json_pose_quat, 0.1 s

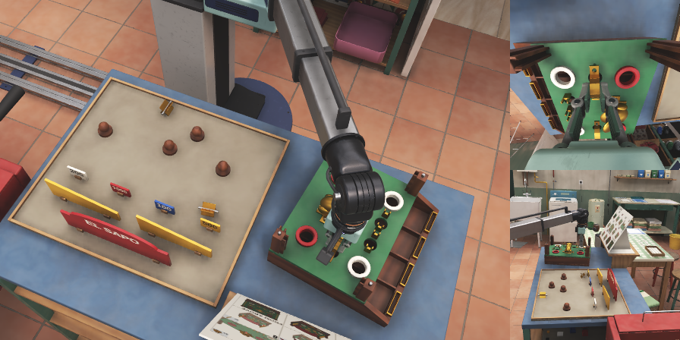R 512 -734 128, 0 0 -100, -99 15 0, 15. Base. Camera 468 -1203 1147, -16 48 -86, 93 37 4
{"arm": {"position": [0.512, -0.734, 0.128], "rotation": [0.002, -0.652, 0.758, 0.001], "gripper": 0.015}, "base": [0.000, 0.000, 0.000]}

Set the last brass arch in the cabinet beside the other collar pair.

{"arm": {"position": [0.512, -0.734, 0.126], "gripper": 0.006}}
